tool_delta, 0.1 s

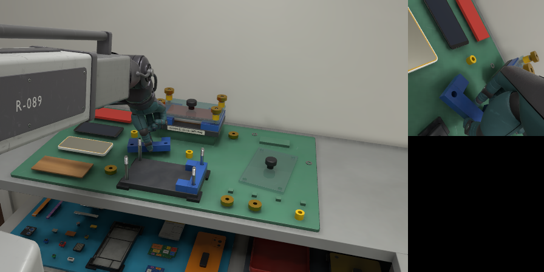R -106 495 871, 24 96 -13, -4 14 99, 3, tips 15 31 122, 15 65 123, 6 32 75, -8 29 68, -17 31 60. Base. Camera 536, 3 47 88, 100 -5 0

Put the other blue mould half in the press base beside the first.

R498499495500500500497t501507498i501492498m500500500r500500499l500500501
